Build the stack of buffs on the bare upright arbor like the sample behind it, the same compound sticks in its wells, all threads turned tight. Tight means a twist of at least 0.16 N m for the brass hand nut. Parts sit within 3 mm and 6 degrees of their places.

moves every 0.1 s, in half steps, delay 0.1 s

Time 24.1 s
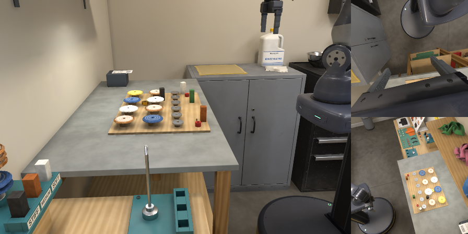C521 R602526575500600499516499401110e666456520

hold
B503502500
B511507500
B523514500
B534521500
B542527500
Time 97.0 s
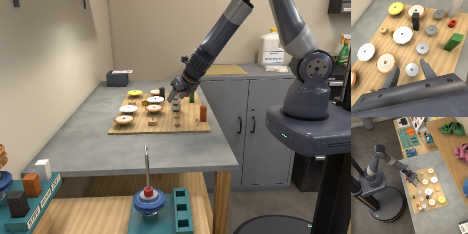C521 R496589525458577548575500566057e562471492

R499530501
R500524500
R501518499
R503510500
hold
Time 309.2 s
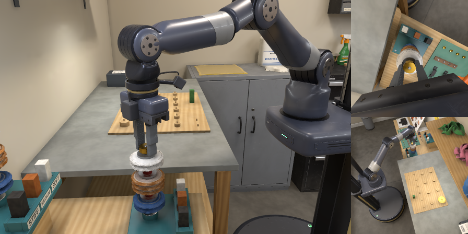C521 R482575388500600500568500427031e549501438

R503500503500540500500
R503498503500576500500
R503498503500594500500
R503498503499596501500
R503498503499596501500
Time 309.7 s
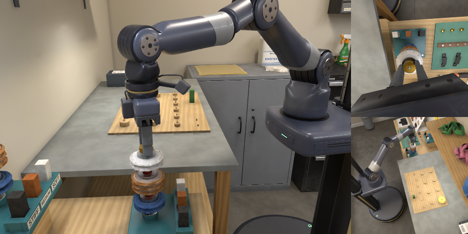C521 R482575388500600500510500401031e549501438

R503498503500596500500
R503498503500598500500
R503498503499598501500
R503498503499596501500
R503498503499596501500
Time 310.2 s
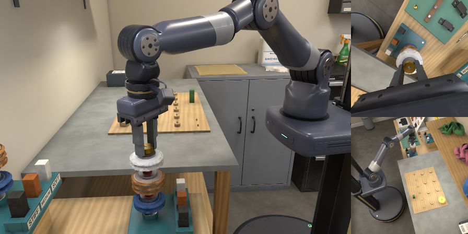C521 R482575388500600500429500430031e549501438

R503498503499596501500
R503498503499596501500
R503498503499596501500
R503498503499592501500
R503498503500560500500
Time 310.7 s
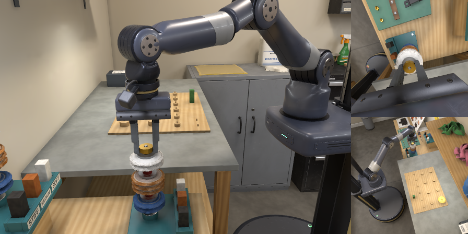C521 R482575388500600500400500509032e549501438

hold
R503498500499504501500
hold
hold
R501498501500524500500
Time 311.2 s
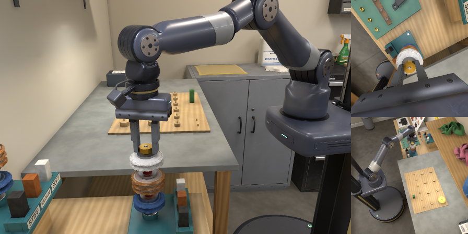C521 R482575388500600500402500519031e549501438

R501498501500548500500
R503498503500560500500
R503498503499556501500
R501498501499534501500
R501498501500514500500
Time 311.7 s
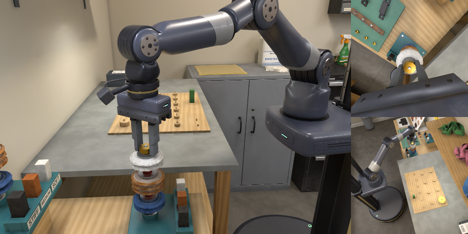C521 R482575388500600500418500558032e549501438

hold
hold
R503498503499500501524
hold
hold
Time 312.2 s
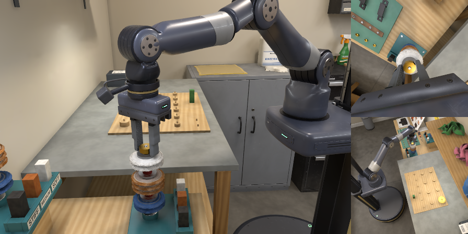C521 R482575388500600500419500559040e549501438

hold
hold
hold
R501494501
R501476501
R503456503
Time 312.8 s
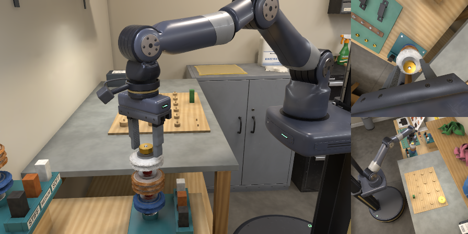C521 R482575388500600500419500559056e549501439

R511436509
R523430519
R544440533
R560460545
R569478551
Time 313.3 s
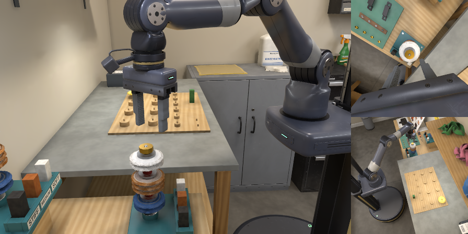C521 R487560391500600499419500559056e554491443

R570486552
R567492552
R562492546
R547494536501500499500
R530496524
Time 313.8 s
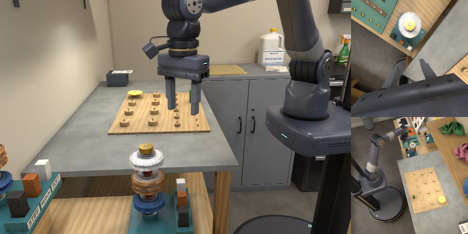C521 R504557404500600499419500559056e569473454

R515498513
R505498506
hold
R501498501
hold
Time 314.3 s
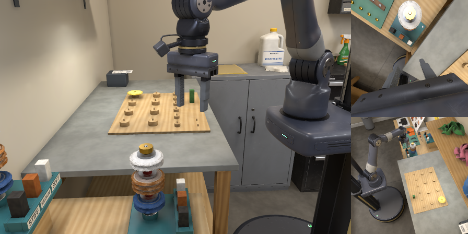C521 R508556407500600500419500559056e572470456

hold
hold
hold
hold
hold
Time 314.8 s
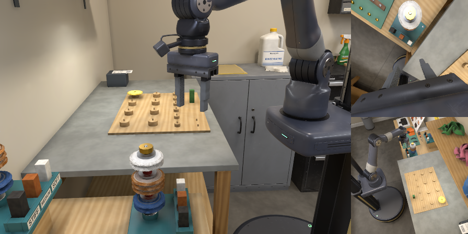C521 R508556407500600500419500559056e572470456

done
